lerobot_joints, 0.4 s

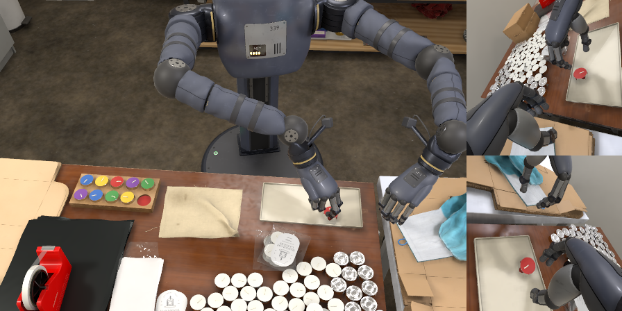R joints 102 10 -110 80 79 -46 47, 611 73 60, -1 0 -100, 84 54 0, 48, tips 14 15 125, 23 78 125, 6 79 125, -10 41 65, -22 39 59. L joints 85 39 -75 60 106 -71 -45, 668 236 94, 0 0 -100, -47 88 0, 36, tips 15 -21 125, 21 -72 125, 4 -72 125, -12 -73 122, -28 -75 109. Torso joints 517. Base. Camera 1263 -165 1032, -66 2 -76, 10 99 -5
{"right_j1.pos": 102.5, "right_j2.pos": 9.9, "right_j3.pos": -110.3, "right_j4.pos": 80.1, "right_j5.pos": 79.0, "right_j6.pos": -45.8, "right_j7.pos": 47.0, "right_grip.pos": 51, "right_thumb_x.pos": 14.5, "right_thumb_y.pos": 14.9, "right_thumb_z.pos": 124.6, "right_index_x.pos": 23.3, "right_index_y.pos": 78.1, "right_index_z.pos": 125.2, "right_middle_x.pos": 6.1, "right_middle_y.pos": 78.8, "right_middle_z.pos": 125.5, "right_ring_x.pos": -9.6, "right_ring_y.pos": 40.6, "right_ring_z.pos": 65.5, "right_little_x.pos": -21.6, "right_little_y.pos": 39.2, "right_little_z.pos": 59.3, "left_j1.pos": 84.8, "left_j2.pos": 39.3, "left_j3.pos": -74.9, "left_j4.pos": 60.1, "left_j5.pos": 106.1, "left_j6.pos": -71.1, "left_j7.pos": -45.0, "left_grip.pos": 38, "left_thumb_x.pos": 15.2, "left_thumb_y.pos": -21.0, "left_thumb_z.pos": 124.6, "left_index_x.pos": 20.6, "left_index_y.pos": -72.2, "left_index_z.pos": 125.5, "left_middle_x.pos": 3.9, "left_middle_y.pos": -72.3, "left_middle_z.pos": 125.2, "left_ring_x.pos": -12.3, "left_ring_y.pos": -73.1, "left_ring_z.pos": 121.8, "left_little_x.pos": -27.8, "left_little_y.pos": -75.0, "left_little_z.pos": 109.2, "t1.pos": 517.2, "forward.pos": 0.0, "left.pos": 0.0, "turn_left.pos": 0.0}

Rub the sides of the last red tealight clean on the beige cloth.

{"right_j1.pos": 99.7, "right_j2.pos": 4.9, "right_j3.pos": -111.1, "right_j4.pos": 74.6, "right_j5.pos": 77.5, "right_j6.pos": -44.5, "right_j7.pos": 48.0, "right_grip.pos": 50, "right_thumb_x.pos": 14.6, "right_thumb_y.pos": 14.5, "right_thumb_z.pos": 124.7, "right_index_x.pos": 23.2, "right_index_y.pos": 77.9, "right_index_z.pos": 125.2, "right_middle_x.pos": 6.0, "right_middle_y.pos": 78.7, "right_middle_z.pos": 125.4, "right_ring_x.pos": -9.6, "right_ring_y.pos": 40.6, "right_ring_z.pos": 65.6, "right_little_x.pos": -21.4, "right_little_y.pos": 39.2, "right_little_z.pos": 58.9, "left_j1.pos": 84.9, "left_j2.pos": 39.4, "left_j3.pos": -74.8, "left_j4.pos": 59.3, "left_j5.pos": 106.2, "left_j6.pos": -71.6, "left_j7.pos": -45.9, "left_grip.pos": 38, "left_thumb_x.pos": 15.4, "left_thumb_y.pos": -20.8, "left_thumb_z.pos": 124.7, "left_index_x.pos": 20.6, "left_index_y.pos": -72.0, "left_index_z.pos": 125.5, "left_middle_x.pos": 4.0, "left_middle_y.pos": -71.6, "left_middle_z.pos": 125.1, "left_ring_x.pos": -12.3, "left_ring_y.pos": -72.4, "left_ring_z.pos": 121.8, "left_little_x.pos": -27.8, "left_little_y.pos": -75.2, "left_little_z.pos": 109.2, "t1.pos": 517.2, "forward.pos": -0.1, "left.pos": 0.0, "turn_left.pos": 0.0}
